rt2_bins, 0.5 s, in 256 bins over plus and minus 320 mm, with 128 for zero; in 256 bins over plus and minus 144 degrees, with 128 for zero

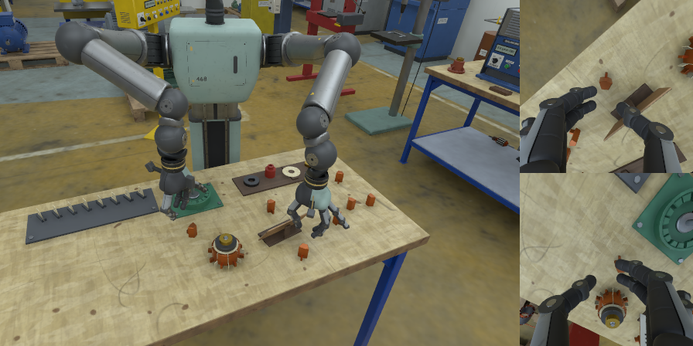R 560 -146 121, 0 -1 -100, -83 56 -1, 29, tips 0 -24 145, 23 22 147, 0 23 147, -23 102 129. L 654 207 111, 0 -1 -100, -44 -90 1, 29, tips 0 24 145, 23 -23 147, 0 -23 147, -23 -102 129. Base. Camera 1311 -75 771, -80 17 -57, 17 98 5

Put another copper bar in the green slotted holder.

0 124 144 113 128 128 128 197 128 128 128 128 128 128 128 128 128 128 128 128 129 130 116 128 128 128 196 128 128 128 128 128 128 128 128 128 128 128 128 128 128 128
